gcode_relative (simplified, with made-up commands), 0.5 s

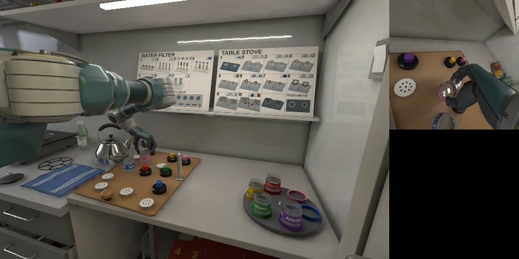R 594 3 945, 0 0 -100, 57 -82 0, 42, tips 15 17 124, 24 74 125, 6 74 125, -10 40 62, -21 40 55. Base. Camera -174 -502 1303, 92 29 -27, 31 -95 0

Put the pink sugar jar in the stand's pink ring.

G91 G1 X1.1 Y-109.1 Z23.9 A0.0 B0.0 C0.0 S26.8
M100 (ring) 0.1 0.9 -3.0
M100 (little) -0.4 0.5 -2.3
